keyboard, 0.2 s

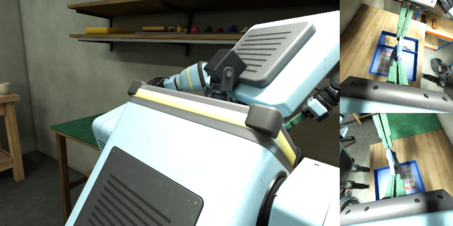R 425 223 719, -54 78 31, 50 0 86, 3. L 329 214 770, 54 78 -32, -50 -1 -87, 2. Base. Camera 513, 1 27 96, 100 -5 0

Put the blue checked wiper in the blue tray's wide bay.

R> d4 f18 w8 k1 l2 x1 L> d4 f17 w8 i1 j1 x2
